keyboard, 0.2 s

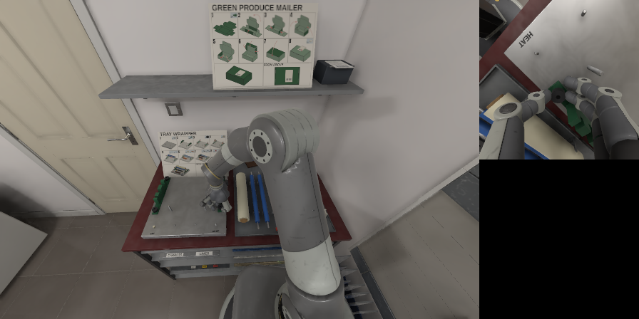R -102 747 430, 0 100 0, -76 0 65, 24, tips 0 -26 176, 30 17 177, 0 21 178, -30 106 171. Base. Camera 816, 0 69 72, 100 0 0

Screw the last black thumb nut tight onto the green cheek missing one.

> q14 z5 thumb 0 -3 0 index 0 3 0 middle 0 4 0
